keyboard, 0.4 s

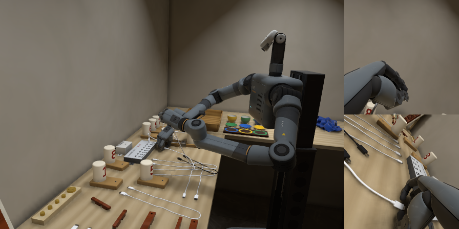R -31 606 1444, -11 99 6, -67 -3 -74, 12, tips 17 27 108, 26 66 109, 6 43 75, -13 40 67. L -21 347 1225, -31 37 88, 83 56 6, 0, tips 19 -43 122, 24 -55 123, 6 -55 125, -14 -44 56. Base. Camera 607, 1 26 97, 100 -3 0

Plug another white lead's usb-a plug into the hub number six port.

R> d1 f3 x7 thumb 0 5 0 index -1 -5 0
